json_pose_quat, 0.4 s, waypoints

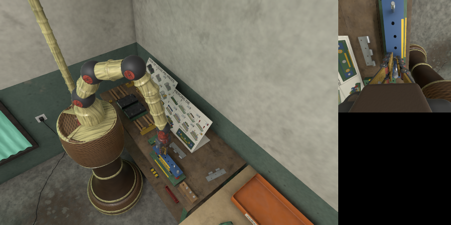R 393 -295 943, -1 0 -100, -98 -22 1, 10. Base. Camera 113 -937 2173, 29 58 -76, 91 -41 3
{"arm": {"position": [0.393, -0.295, 0.943], "rotation": [0.002, 0.781, -0.625, -0.003], "gripper": 0.010}, "base": [0.000, 0.000, 0.000]}

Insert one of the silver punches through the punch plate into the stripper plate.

{"arm": {"position": [0.394, -0.295, 0.943], "rotation": [0.002, 0.781, -0.625, -0.004], "gripper": 0.025}}
